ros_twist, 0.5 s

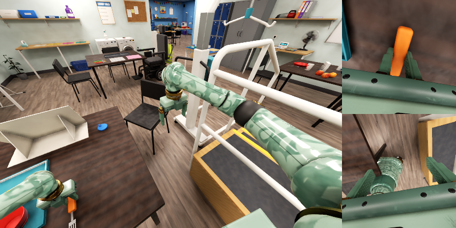R 520 -163 309, -1 0 -100, 25 -97 0, 110. L 423 378 17, 1 0 -100, 29 -96 0, 25. Base. Head -18 40. Camera 134 -26 677, 73 -23 -64, -31 -95 0

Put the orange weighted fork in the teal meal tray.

right_twist: {linear: {x: 0.000, y: 0.000, z: 0.000}, angular: {x: 0.00, y: 0.00, z: 0.00}}
right_gripper: {position: 0.110}
left_twist: {linear: {x: -0.001, y: 0.000, z: 0.038}, angular: {x: 0.00, y: 0.00, z: 0.00}}
left_gripper: {position: 0.015}
cmd_vel: {linear: {x: 0.000, y: 0.000}, angular: {z: 0.000}}
head: {pan: 0.00, tilt: 0.00}
